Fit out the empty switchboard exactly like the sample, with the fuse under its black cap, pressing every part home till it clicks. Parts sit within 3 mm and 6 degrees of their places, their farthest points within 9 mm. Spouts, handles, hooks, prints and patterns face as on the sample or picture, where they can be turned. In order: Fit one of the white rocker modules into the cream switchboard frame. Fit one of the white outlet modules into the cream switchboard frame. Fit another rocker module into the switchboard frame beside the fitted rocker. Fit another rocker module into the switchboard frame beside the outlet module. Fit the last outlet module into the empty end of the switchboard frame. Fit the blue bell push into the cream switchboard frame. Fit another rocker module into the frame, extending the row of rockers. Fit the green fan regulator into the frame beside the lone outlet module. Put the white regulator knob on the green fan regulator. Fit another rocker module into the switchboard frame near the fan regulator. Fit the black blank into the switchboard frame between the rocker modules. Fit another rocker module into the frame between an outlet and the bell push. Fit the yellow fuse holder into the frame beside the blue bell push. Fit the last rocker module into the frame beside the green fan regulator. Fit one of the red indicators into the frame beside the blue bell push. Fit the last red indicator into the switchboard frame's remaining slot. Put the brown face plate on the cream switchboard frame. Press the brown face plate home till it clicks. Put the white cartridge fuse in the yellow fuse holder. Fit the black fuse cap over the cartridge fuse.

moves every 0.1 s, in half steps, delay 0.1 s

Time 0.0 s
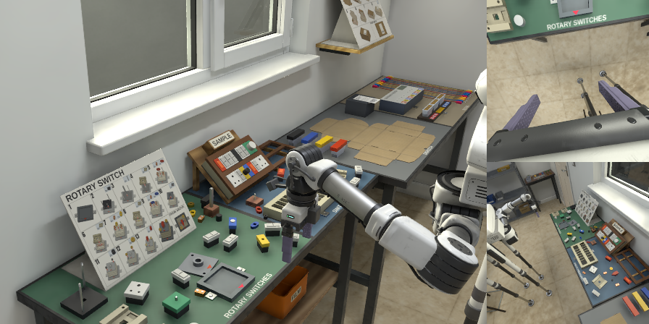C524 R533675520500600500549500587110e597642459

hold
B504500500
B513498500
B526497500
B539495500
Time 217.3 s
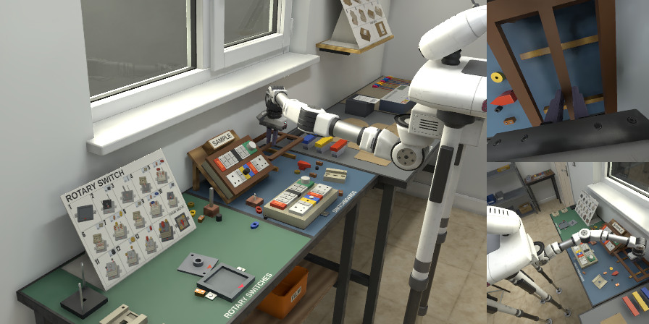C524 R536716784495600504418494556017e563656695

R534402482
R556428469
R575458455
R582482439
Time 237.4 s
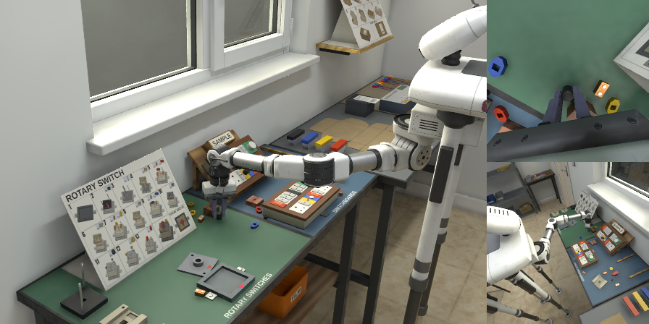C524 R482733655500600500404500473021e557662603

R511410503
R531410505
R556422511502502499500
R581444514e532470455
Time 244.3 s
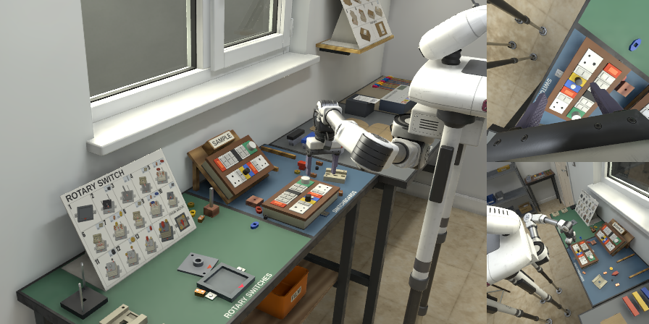C524 R570695665500600500402500481088e586635575

hold
hold
hold
hold
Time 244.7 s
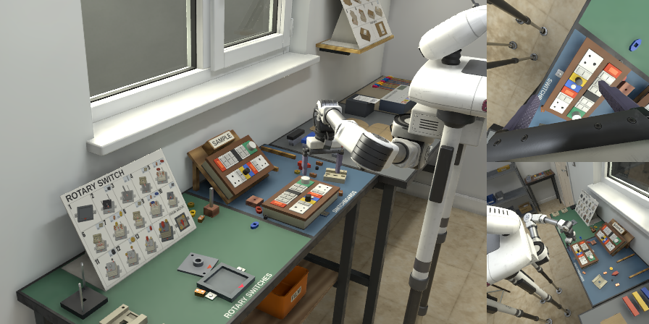C524 R570695665500600500402500481110e586635575

hold
hold
hold
hold
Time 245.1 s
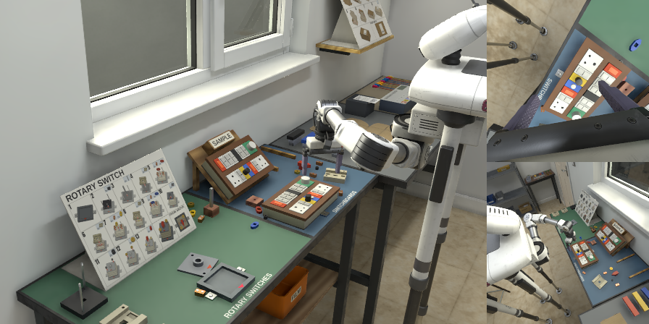C524 R570695665500600500402500481110e586635575

hold
hold
hold
hold
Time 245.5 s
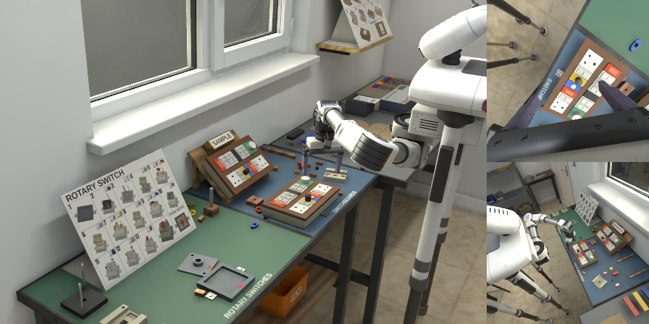C524 R570695665500600500402500481110e586635575

done
